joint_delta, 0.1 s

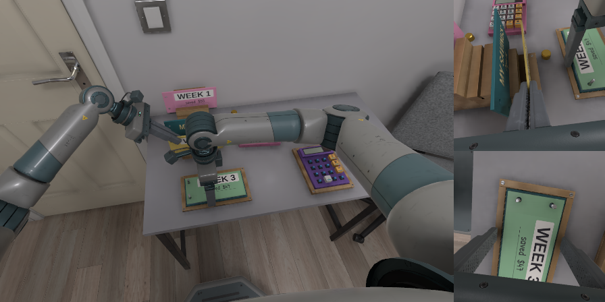R joints 63 19 -84 112 -115 96 -1, 473 -15 28, -1 0 -100, 100 2 -1, 112. L joints 47 31 -46 92 -96 77 -48, 633 70 90, 0 -67 -74, -100 0 0, 3. Torso joints 721. Base. Head -10 53. Camera 130 -12 658, 60 -11 -80, -17 -98 0

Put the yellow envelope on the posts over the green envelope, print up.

R513500510512517513508500 L524500516516519534535497 B500500500
